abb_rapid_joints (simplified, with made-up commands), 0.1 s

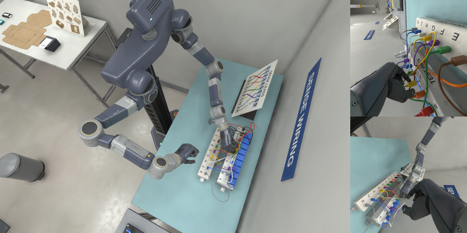R joints 98 103 -100 96 -28 66 47, 402 -374 309, 57 10 -81, -17 98 0, 9, tips 15 30 124, 15 65 125, 6 43 74, -10 40 66, -21 39 60. L joints -9 46 -66 64 5 -31 -25, 576 -196 136, 82 -1 -57, 1 100 -1, 9, tips 15 -30 125, 15 -64 126, 6 -44 74, -10 -41 66, -21 -39 59. Torso joints 737. Base. Camera 514 -567 1222, -28 35 -89, 90 43 -12
T_ROB_R: MoveAbsJ [98.4,102.8,-99.5,95.7,-28.2,65.8,47.0], v10, fine, tool0;
T_ROB_R: g_MoveTo 9.4;
T_ROB_R: Set_thumb [15.3,29.5,123.9];
T_ROB_R: Set_index [15.1,64.6,125.4];
T_ROB_R: Set_middle [5.9,43.3,74.3];
T_ROB_R: Set_ring [-10.1,39.7,66.4];
T_ROB_R: Set_little [-21.5,39.0,59.5];
T_ROB_L: MoveAbsJ [-8.5,46.4,-66.0,63.8,4.9,-31.4,-25.0], v10, fine, tool0;
T_ROB_L: g_MoveTo 8.7;
T_ROB_L: Set_thumb [14.7,-30.0,124.6];
T_ROB_L: Set_index [15.2,-64.0,125.5];
T_ROB_L: Set_middle [6.3,-43.6,74.4];
T_ROB_L: Set_ring [-9.7,-40.5,66.1];
T_ROB_L: Set_little [-21.0,-39.1,59.5];
Set_torso [737.0];
Set_base [0.0,0.0,0.0];

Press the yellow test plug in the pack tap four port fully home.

T_ROB_R: g_MoveTo 9.6;
T_ROB_R: Set_thumb [15.4,29.5,123.9];
T_ROB_R: Set_index [14.9,65.1,125.7];
T_ROB_R: Set_middle [5.7,43.3,74.5];
T_ROB_R: Set_ring [-10.1,39.8,66.6];
T_ROB_R: Set_little [-21.0,39.0,60.1];
T_ROB_L: MoveAbsJ [-8.6,46.4,-65.9,63.7,4.9,-31.4,-24.9], v10, fine, tool0;
T_ROB_L: g_MoveTo 9.0;
T_ROB_L: Set_thumb [14.9,-29.5,124.9];
T_ROB_L: Set_index [15.0,-63.3,125.5];
T_ROB_L: Set_middle [6.7,-43.6,74.3];
T_ROB_L: Set_ring [-9.8,-40.6,66.2];
T_ROB_L: Set_little [-20.7,-39.0,59.5];
